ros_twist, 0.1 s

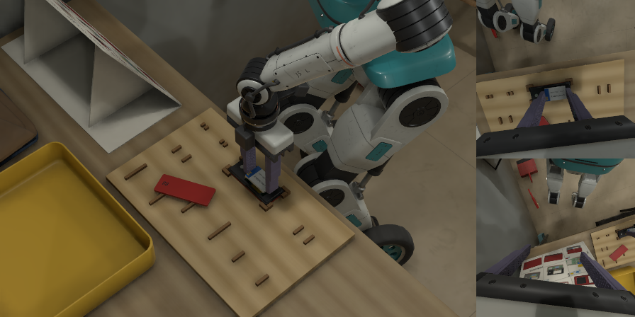R 436 -64 1094, 0 0 -100, 0 100 0, 128. L 347 371 829, -1 1 -100, -44 90 1, 53. Camera 574 1240 2041, -13 -60 -79, -97 24 -3

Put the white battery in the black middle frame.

right_twist: {linear: {x: 0.000, y: 0.000, z: 0.000}, angular: {x: 0.00, y: 0.00, z: 0.00}}
right_gripper: {position: 0.128}
left_twist: {linear: {x: 0.002, y: -0.001, z: -0.008}, angular: {x: 0.00, y: 0.00, z: 0.00}}
left_gripper: {position: 0.050}
